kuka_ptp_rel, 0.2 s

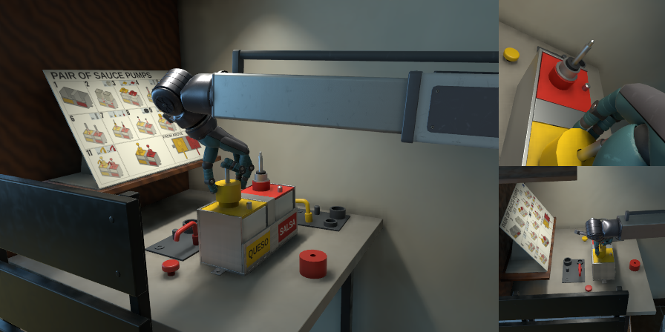R joints 1 93 282 -33 -112 116, 761 -109 171, 1 -1 -100, -57 -82 0, 50, tips 14 13 122, 24 78 123, 7 79 123, -8 28 66, -17 31 57. Torso joints 705. Base. Camera 385 603 388, 40 -89 -22, -91 -41 -3

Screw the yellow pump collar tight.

PTP_REL {A1 -0.17, A2 0.07, A3 -5.7, A4 -0.76, A5 1.58, A6 -2.63}
GRIP(51.9)
SET_thumb({thumb_x 0.7, thumb_y -1.2, thumb_z 0.1})
SET_index({index_x 0.2, index_y 1.3, index_z 0.1})
SET_middle({middle_x -0.1, middle_y 1.9, middle_z 0.2})
SET_ring({ring_x 0.0, ring_y 0.0, ring_z -1.4})
